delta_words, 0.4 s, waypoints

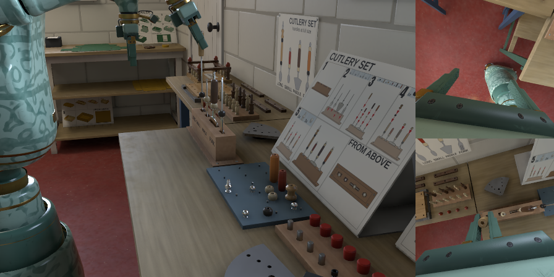R -17 136 1211, 45 89 11, 24 0 -97, 16. L -260 212 1430, 0 100 0, 24 0 -97, 110. Base. Camera 402, 0 33 94, 100 1 0

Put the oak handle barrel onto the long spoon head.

R right 1 down 54 tipaway 0 close 16 L right 0 B500500500
